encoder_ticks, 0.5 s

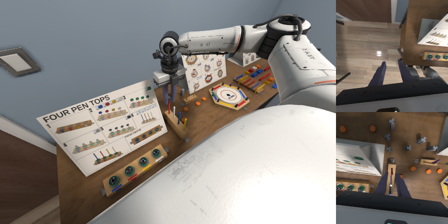R joints 100 54 -104 101 -86 83 -131, 466 -280 164, 0 0 -100, -5 -100 0, 28. L joints 117 84 -91 115 -76 112 -135, 339 410 308, 0 0 -100, 20 -98 0, 44. Torso joints 383. Base. Head -34 51. Camera 133 -43 567, 52 -36 -77, -56 -83 0
3182,2662,867,3199,1074,2995,561,28,3376,3001,1011,3354,1182,3318,515,44,383,0,0,2048,1657,2624

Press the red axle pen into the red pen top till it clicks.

3145,2653,831,3191,1041,2932,565,28,3376,3001,1011,3355,1182,3318,515,44,383,0,0,2048,1658,2624
